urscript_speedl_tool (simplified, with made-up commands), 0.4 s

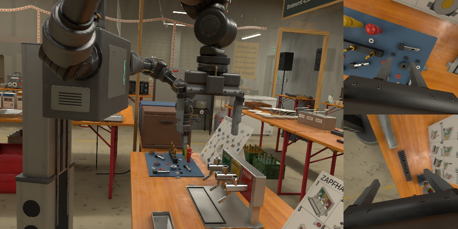R 86 117 623, 0 100 0, 100 0 8, 110. L 90 386 1515, 6 100 2, 21 1 -98, 42. Base. Camera 1287, 1 15 99, 100 -7 0

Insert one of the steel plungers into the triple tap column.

right: speedl(in_tool([0.000, 0.000, 0.000, 0.00, 0.00, 0.00]), a=5)
right: rq_move(0)
left: speedl(in_tool([0.022, -0.001, 0.058, -0.09, -0.08, 2.00]), a=5)
left: rq_move(157)
set_base([0.000, 0.000, 0.000])
